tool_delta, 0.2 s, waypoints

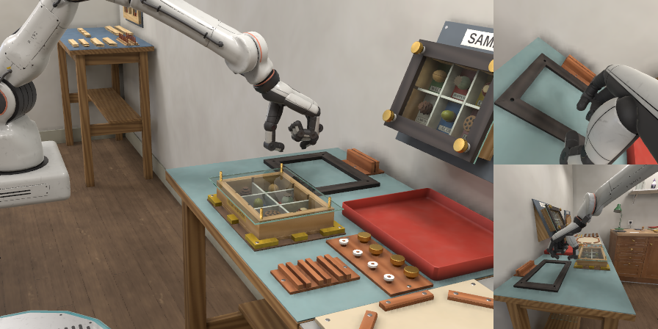R 120 479 1463, 2 100 -2, 93 -1 36, 25, tips 23 34 154, 23 99 156, 8 62 106, -14 57 94, -30 55 85. Base. Camera 555, 0 33 94, 100 -1 0

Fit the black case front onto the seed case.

R505504500500501497500t500500500i500500500m500500500r500500500l500500500 B500500500
